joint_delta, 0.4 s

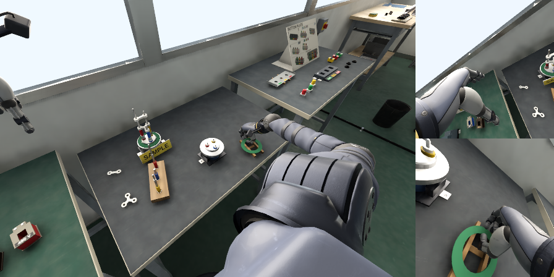R joints -28 59 19 74 74 -35 -13, 373 -664 7, 0 0 -100, 96 -28 0, 4, tips 17 32 107, 18 59 108, 6 43 74, -10 40 67, -22 39 59. L joints 98 10 -71 79 59 -97 62, 610 -19 432, 0 0 -100, -100 0 0, 96, tips 15 12 123, 21 -106 124, 4 -106 125, -13 -107 122, -28 -104 102. Torso joints 741. Base. Head -49 46. Camera 104 -61 673, 46 -52 -72, -75 -66 0

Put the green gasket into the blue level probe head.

R500500500500500500500496t501504497i501494497m500500497r500500497l500500497 B500500500
